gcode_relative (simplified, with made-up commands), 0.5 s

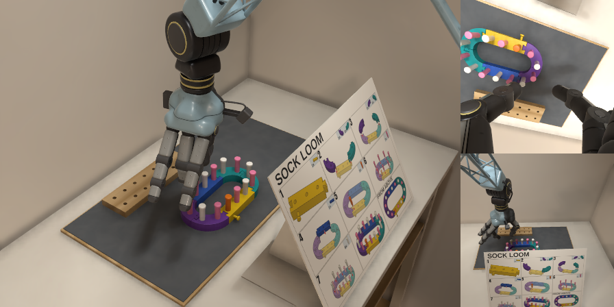R 737 -151 164, 1 2 -100, -25 97 2, 47, tips 0 -36 176, 30 122 159, 0 34 178, -30 122 160. Base. Camera 205 522 823, 45 -67 -59, -82 -57 2

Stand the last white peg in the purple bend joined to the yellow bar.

G91 G1 X2.4 Y0.6 Z9.2 A-0.9 B0.0 C0.0 S49.8
M100 (index) 0.0 1.0 -1.1
M100 (ring) 0.0 1.6 -1.1
